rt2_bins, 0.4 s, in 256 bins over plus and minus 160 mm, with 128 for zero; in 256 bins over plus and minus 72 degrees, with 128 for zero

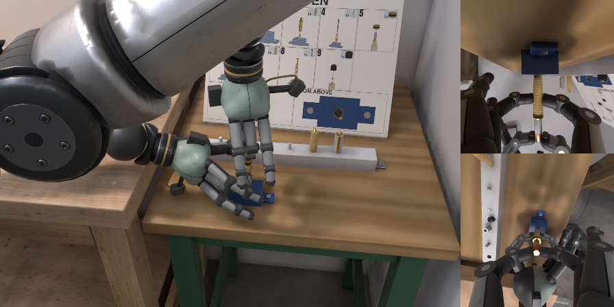R 341 -434 936, 1 -2 -100, -100 -9 -1, 6, tips 0 -14 129, 23 85 142, 0 10 130, -23 78 145. L 341 -440 881, -6 -93 -37, 99 -10 9, 7, tips 0 14 129, 23 -77 145, 0 -11 130, -23 -77 145. Base. Camera -276 -383 1405, 79 -3 -61, -6 -100 -4

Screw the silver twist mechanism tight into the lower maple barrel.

0 128 128 128 128 128 135 239 128 122 131 128 128 128 128 136 132 128 130 127 128 128 128 128 128 128 255 128 128 128 128 128 128 128 128 128 128 128 128 128 128 128
